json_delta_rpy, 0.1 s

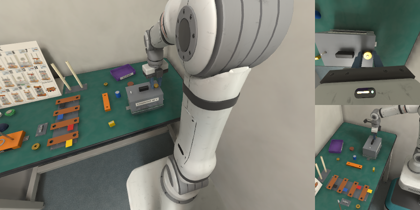R 467 -36 122, 0 -1 -100, 13 -99 1, 31. Camera -4 124 555, 60 -22 -77, -34 -94 0

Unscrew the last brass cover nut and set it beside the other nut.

{"arm": {"position": {"x": -0.3, "y": 1.0, "z": 0.0}, "rotation": {"roll": 0.0, "pitch": 0.0, "yaw": 12.7}, "grip": 0.00}}
